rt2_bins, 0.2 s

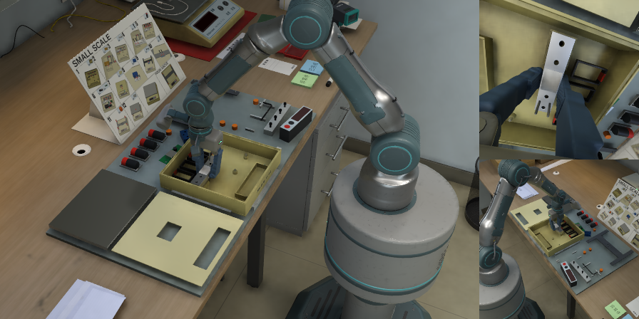R 534 129 51, 0 0 -100, 100 2 0, 29. Base. Camera -149 1273 1259, 33 -67 -66, -89 -45 1

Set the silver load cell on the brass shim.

0 127 128 128 128 128 128 253 128 128 128
